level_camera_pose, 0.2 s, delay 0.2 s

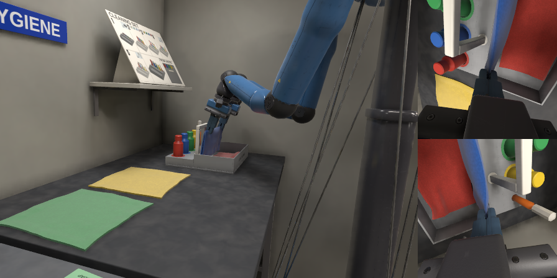R 67 158 1338, -32 94 10, -90 -34 28, 4. L 10 157 1162, -32 94 10, 90 34 -28, 4. Base. Camera 312, 1 17 99, 100 -4 0
R517539585468594510410466528004 L503539540468594510590534472004 B500500500

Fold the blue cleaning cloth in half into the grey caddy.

R522547583471595510409470529000 L507547539471595509591530471000
